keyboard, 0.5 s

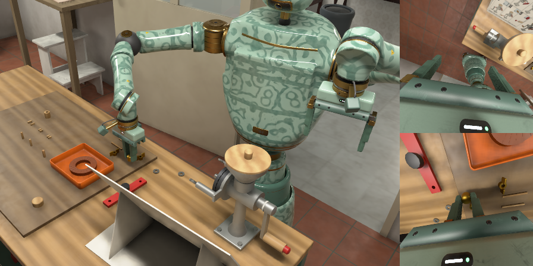R -196 824 1031, 2 100 -3, -75 4 66, 21. L 325 500 718, 0 100 0, -89 0 45, 110. Base. Camera 879, 3 57 82, 100 -4 0

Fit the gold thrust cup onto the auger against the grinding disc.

R> d56 r28 s41 k12 l14 x21
